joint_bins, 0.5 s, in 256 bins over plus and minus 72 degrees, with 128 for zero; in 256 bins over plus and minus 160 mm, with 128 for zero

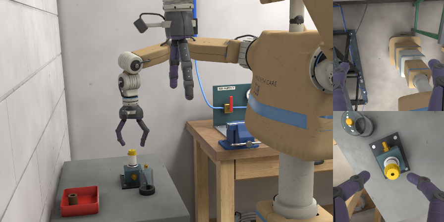R joints 100 47 -115 70 -75 12 138, 439 -449 1023, 0 1 -100, 91 -42 0, 60, tips 0 -38 146, 0 38 146. L joints 153 11 -140 81 -76 64 -130, 394 246 1334, 0 0 -100, 0 -100 0, 126, tips 0 75 146, 0 -74 147. Torso joints 635. Base. Camera 560 1031 1457, -17 -96 -21, -98 18 -4

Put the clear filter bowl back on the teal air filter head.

135 126 118 153 137 126 58 120 128 128 128 128 128 128 128 128 128 128 128 128 128 255 128 128 128 128 128 128 128 128 128 128
